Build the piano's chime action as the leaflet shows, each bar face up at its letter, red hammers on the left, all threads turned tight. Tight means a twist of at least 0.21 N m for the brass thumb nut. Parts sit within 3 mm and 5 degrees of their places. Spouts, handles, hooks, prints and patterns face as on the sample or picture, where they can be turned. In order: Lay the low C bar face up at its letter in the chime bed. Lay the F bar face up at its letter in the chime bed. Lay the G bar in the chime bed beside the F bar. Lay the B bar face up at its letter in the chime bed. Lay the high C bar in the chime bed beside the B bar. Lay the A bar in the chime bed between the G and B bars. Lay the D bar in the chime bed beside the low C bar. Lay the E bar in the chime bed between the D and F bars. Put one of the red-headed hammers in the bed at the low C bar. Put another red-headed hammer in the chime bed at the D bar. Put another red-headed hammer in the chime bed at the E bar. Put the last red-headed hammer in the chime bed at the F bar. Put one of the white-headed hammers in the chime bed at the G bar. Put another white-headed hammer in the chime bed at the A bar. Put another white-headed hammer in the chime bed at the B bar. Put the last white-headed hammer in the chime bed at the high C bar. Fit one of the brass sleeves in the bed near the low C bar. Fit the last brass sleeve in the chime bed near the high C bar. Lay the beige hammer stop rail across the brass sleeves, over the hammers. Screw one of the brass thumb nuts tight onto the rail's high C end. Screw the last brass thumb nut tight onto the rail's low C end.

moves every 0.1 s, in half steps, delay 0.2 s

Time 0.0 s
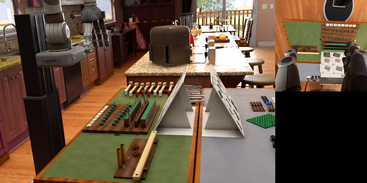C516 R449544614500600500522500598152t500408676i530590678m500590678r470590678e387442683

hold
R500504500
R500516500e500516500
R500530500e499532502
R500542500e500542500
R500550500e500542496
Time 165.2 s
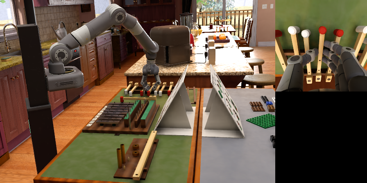C516 R515644777494600501403494521011t500480676i530515678m500514678r470513678e468514716

R500468500
R500474500
R500486500
R500494500
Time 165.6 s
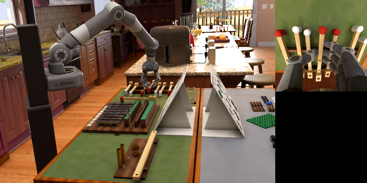C516 R515638777494600501402494521011t500480676i530515678m500514678r470513678e466511715

hold
hold
R498488495500502500500
R496474486500506500500
R487458465500518500500
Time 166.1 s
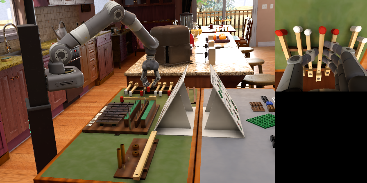C516 R515637777494600501403494521011t500480676i530515678m500514678r470513678e466509715

R480452445500528500500e464440470
R477450432498532499500e455436466
R476454429498536499500
R475460426498538499500
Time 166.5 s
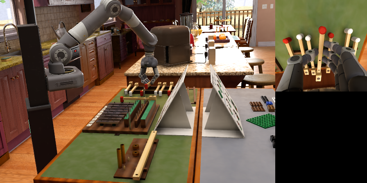C516 R512629770495600502406494534011t500480676i530515678m500514678r470513678e461501711

R473464425500536500500
R473468425500536500500
R475470426500536500500
R475472426499536502500
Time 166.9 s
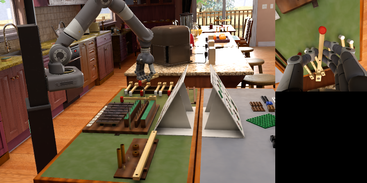C516 R507620754497600503419496558011t500480676i530515678m500514678r470513678e451489702

R475474426499538502500
R475478426498538499500
R474480428498536499500
R474484428500536500500
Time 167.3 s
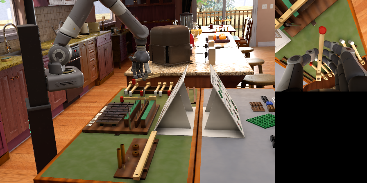C516 R501614737498600504438496579011t500480676i530515678m500514678r470513678e440480695

R475486426500536500500
R473490425500536500500
R473494425500536500500
R475498426502538501500
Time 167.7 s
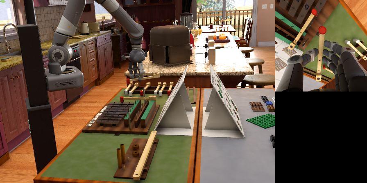C516 R495610719500600504466496594011t500480676i530515678m500514678r470513678e426473689

R475504426502538501500
R474514428500536500500
R474526428500534500500
R478540437500530500500
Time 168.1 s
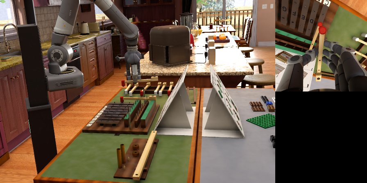C516 R489610703502600506494495600011t500480676i530515678m500514678r470513678e420470685

R484552452500524500500
R492550470500516500500
R494544485500508500500
R497530494
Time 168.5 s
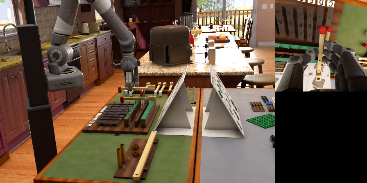C516 R485620690502600506515494599011t500480676i530515678m500514678r470513678e425472682

R498518499
R500508500
R500502500
hold
